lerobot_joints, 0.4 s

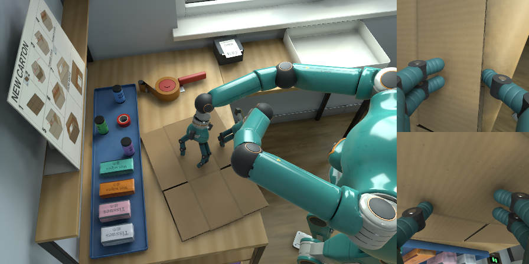R joints 101 25 -75 50 102 -61 -126, 632 60 34, 5 44 -90, -97 23 6, 69, tips 0 -44 145, 12 43 147, -12 43 146. L joints 117 22 -100 90 -114 71 -36, 529 -67 32, 45 5 -89, -65 -66 -37, 42, tips 0 30 145, 12 -29 146, -12 -29 146. Torso joints 409. Base. Camera 322 666 1144, 25 -53 -81, -92 -40 -2
{"right_j1.pos": 100.9, "right_j2.pos": 25.4, "right_j3.pos": -74.8, "right_j4.pos": 49.5, "right_j5.pos": 102.2, "right_j6.pos": -61.4, "right_j7.pos": -126.2, "right_grip.pos": 55, "right_thumb_x.pos": 0.0, "right_thumb_y.pos": -43.6, "right_thumb_z.pos": 145.5, "right_index_x.pos": 11.5, "right_index_y.pos": 42.7, "right_index_z.pos": 146.6, "right_middle_x.pos": -11.5, "right_middle_y.pos": 42.6, "right_middle_z.pos": 146.5, "left_j1.pos": 116.6, "left_j2.pos": 22.3, "left_j3.pos": -99.5, "left_j4.pos": 89.9, "left_j5.pos": -114.0, "left_j6.pos": 71.3, "left_j7.pos": -36.0, "left_grip.pos": 33, "left_thumb_x.pos": 0.0, "left_thumb_y.pos": 29.8, "left_thumb_z.pos": 145.4, "left_index_x.pos": 11.5, "left_index_y.pos": -28.9, "left_index_z.pos": 146.4, "left_middle_x.pos": -11.5, "left_middle_y.pos": -28.9, "left_middle_z.pos": 146.4, "t1.pos": 409.1, "forward.pos": 0.0, "left.pos": 0.0, "turn_left.pos": 0.0}

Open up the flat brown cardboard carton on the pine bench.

{"right_j1.pos": 100.5, "right_j2.pos": 24.8, "right_j3.pos": -74.9, "right_j4.pos": 48.5, "right_j5.pos": 102.2, "right_j6.pos": -61.4, "right_j7.pos": -126.9, "right_grip.pos": 58, "right_thumb_x.pos": 0.0, "right_thumb_y.pos": -47.2, "right_thumb_z.pos": 145.9, "right_index_x.pos": 11.5, "right_index_y.pos": 42.7, "right_index_z.pos": 146.6, "right_middle_x.pos": -11.5, "right_middle_y.pos": 42.7, "right_middle_z.pos": 146.5, "left_j1.pos": 119.7, "left_j2.pos": 14.9, "left_j3.pos": -104.4, "left_j4.pos": 88.4, "left_j5.pos": -118.7, "left_j6.pos": 79.9, "left_j7.pos": -31.0, "left_grip.pos": 33, "left_thumb_x.pos": 0.0, "left_thumb_y.pos": 29.8, "left_thumb_z.pos": 145.3, "left_index_x.pos": 11.5, "left_index_y.pos": -29.0, "left_index_z.pos": 146.7, "left_middle_x.pos": -11.5, "left_middle_y.pos": -29.0, "left_middle_z.pos": 146.7, "t1.pos": 408.7, "forward.pos": 0.0, "left.pos": 0.0, "turn_left.pos": 0.0}
